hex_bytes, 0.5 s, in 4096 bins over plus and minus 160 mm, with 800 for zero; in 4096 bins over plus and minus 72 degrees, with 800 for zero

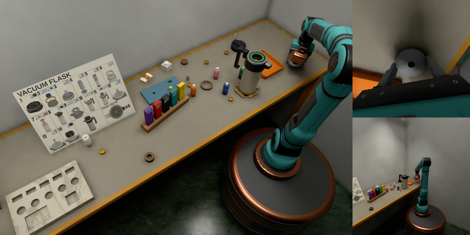R 679 987 1132, 0 100 0, 90 0 -44, 75. Camera 1017, 0 80 60, 100 -1 0

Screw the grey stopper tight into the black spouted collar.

70466C5097FE7FF78B687
